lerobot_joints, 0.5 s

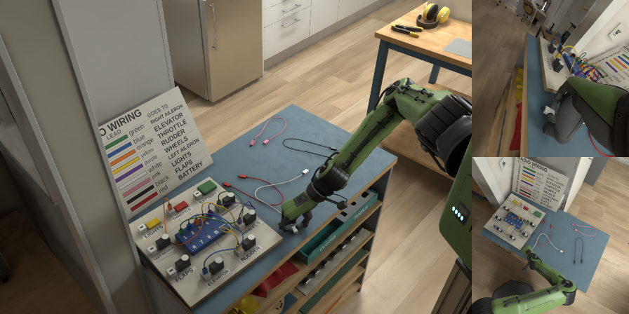R joints -48 59 106 -19 59, 285 -409 879, 7 -2 -100, 100 -2 7, 2, tips 18 34 106, 19 58 108, 6 44 69, -10 40 61. Torso joints 853. Base. Camera 638 396 1941, -17 -73 -66, -96 26 -4
{"j1.pos": -47.9, "j2.pos": 58.9, "j3.pos": 106.4, "j4.pos": -18.7, "j5.pos": 59.2, "grip.pos": 2, "thumb_x.pos": 17.7, "thumb_y.pos": 33.9, "thumb_z.pos": 105.8, "index_x.pos": 18.5, "index_y.pos": 58.0, "index_z.pos": 108.1, "middle_x.pos": 6.5, "middle_y.pos": 43.5, "middle_z.pos": 69.1, "ring_x.pos": -9.9, "ring_y.pos": 40.3, "ring_z.pos": 61.2, "t1.pos": 852.9, "forward.pos": 0.0, "left.pos": 0.0, "turn_left.pos": 0.0}

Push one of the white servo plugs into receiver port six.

{"j1.pos": -54.6, "j2.pos": 74.0, "j3.pos": 113.9, "j4.pos": -27.2, "j5.pos": 74.1, "grip.pos": 0, "thumb_x.pos": 18.0, "thumb_y.pos": 36.6, "thumb_z.pos": 104.2, "index_x.pos": 19.2, "index_y.pos": 53.5, "index_z.pos": 106.0, "middle_x.pos": 6.5, "middle_y.pos": 43.5, "middle_z.pos": 65.7, "ring_x.pos": -9.9, "ring_y.pos": 41.3, "ring_z.pos": 57.3, "t1.pos": 850.5, "forward.pos": 0.0, "left.pos": 0.0, "turn_left.pos": 0.0}
